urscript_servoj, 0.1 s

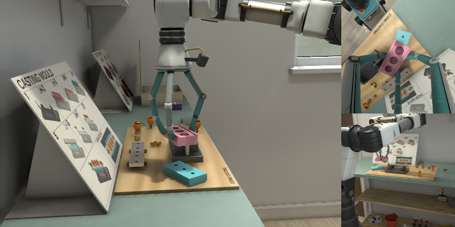R joints 107 20 -95 110 100 -85 65, 523 52 110, 0 1 -100, 91 40 1, 56, tips 0 -41 199, 24 15 199, -29 16 199. Torso joints 284. Base. Camera 473 851 334, 7 -97 -22, -100 -7 -2
servoj([1.8673, 0.3442, -1.6572, 1.9121, 1.7405, -1.4839, 1.1365])
rq_move(174)
set_thumb([0.000, -0.041, 0.199])
set_index([0.024, 0.015, 0.199])
set_middle([-0.029, 0.016, 0.199])
set_torso([0.284])
set_base([0.000, 0.000, 0.0000])

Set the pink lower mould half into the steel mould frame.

servoj([1.9072, 0.5070, -1.6532, 2.0137, 1.7772, -1.5172, 1.2060])
rq_move(196)
set_thumb([0.000, -0.031, 0.198])
set_index([0.021, 0.007, 0.198])
set_middle([-0.027, 0.010, 0.198])
set_base([0.000, 0.000, -0.0001])
